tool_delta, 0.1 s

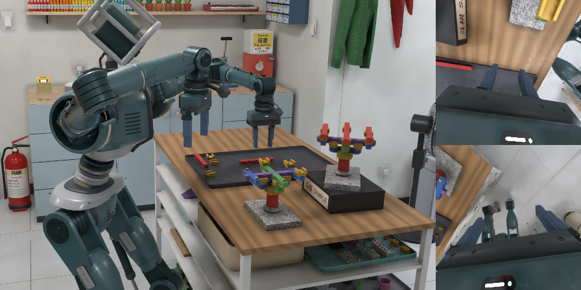R -50 408 1411, 0 100 0, -33 0 -95, 110. L 169 560 1858, 1 100 0, -96 1 -29, 45. Base. Camera 1551, 1 29 96, 100 -2 0

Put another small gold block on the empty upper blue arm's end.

R500500500500500500500 L449510514499500501500
